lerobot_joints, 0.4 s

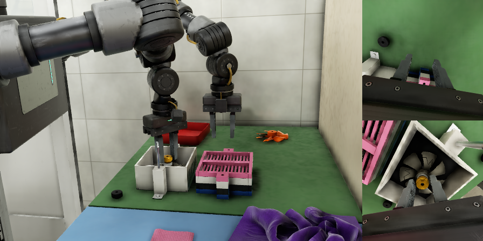R joints 102 -12 -107 95 -70 10 68, 421 72 66, 0 0 -100, -78 -62 0, 32. L joints 109 19 -126 88 -61 19 58, 582 207 82, 0 0 -100, 99 -17 0, 44. Torso joints 654. Base. Camera 500 -850 419, -4 96 -27, 100 3 -5
{"right_j1.pos": 101.7, "right_j2.pos": -11.8, "right_j3.pos": -106.9, "right_j4.pos": 94.9, "right_j5.pos": -69.7, "right_j6.pos": 9.7, "right_j7.pos": 68.2, "right_grip.pos": 29, "left_j1.pos": 108.9, "left_j2.pos": 19.2, "left_j3.pos": -126.1, "left_j4.pos": 88.1, "left_j5.pos": -60.8, "left_j6.pos": 18.7, "left_j7.pos": 58.2, "left_grip.pos": 40, "t1.pos": 654.1, "forward.pos": 0.0, "left.pos": 0.0, "turn_left.pos": 0.0}

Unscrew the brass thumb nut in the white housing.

{"right_j1.pos": 101.3, "right_j2.pos": -11.7, "right_j3.pos": -106.3, "right_j4.pos": 94.7, "right_j5.pos": -70.5, "right_j6.pos": 9.4, "right_j7.pos": 122.8, "right_grip.pos": 29, "left_j1.pos": 109.0, "left_j2.pos": 19.2, "left_j3.pos": -126.1, "left_j4.pos": 88.1, "left_j5.pos": -60.8, "left_j6.pos": 18.8, "left_j7.pos": 58.2, "left_grip.pos": 40, "t1.pos": 653.5, "forward.pos": 0.0, "left.pos": 0.0, "turn_left.pos": 0.0}
